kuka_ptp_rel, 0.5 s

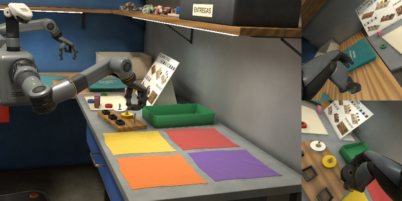R joints -4 79 22 114 87 -73 1, 512 -434 102, 0 0 -100, 94 33 0, 51, tips 17 13 124, 27 81 125, 6 79 124, -13 42 57. L joints 82 135 -71 118 -68 61 -172, 421 398 208, 1 0 -100, -100 -5 -1, 65, tips 17 -6 124, 27 -87 124, 6 -88 124, -13 -40 67. Torso joints 481. Base. Camera -193 -1966 549, 44 86 -24, 89 -44 5

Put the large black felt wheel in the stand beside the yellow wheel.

R: PTP_REL {A1 -0.93, A2 0.16, A3 -0.27, A4 -0.44, A5 0.38, A6 1.48, A7 -0.63}
R: GRIP(35.6)
L: GRIP(64.1)
